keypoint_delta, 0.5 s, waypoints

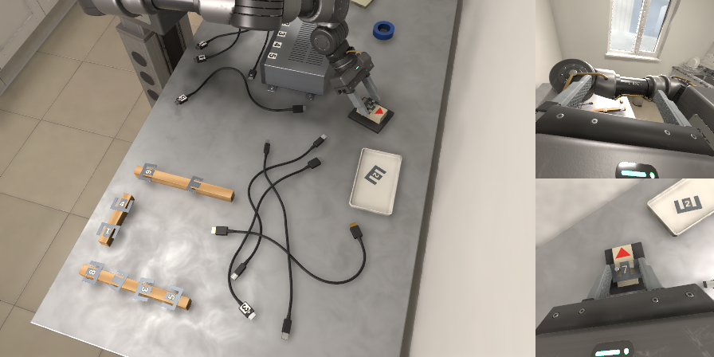R 214 897 748, 51 75 -42, -63 0 -78, 47. L -102 485 868, -55 7 -83, -83 6 55, 110. Base. Camera 940, -5 86 51, 100 6 0

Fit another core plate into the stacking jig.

R501500500512503517486502484 L500500500 B500500500
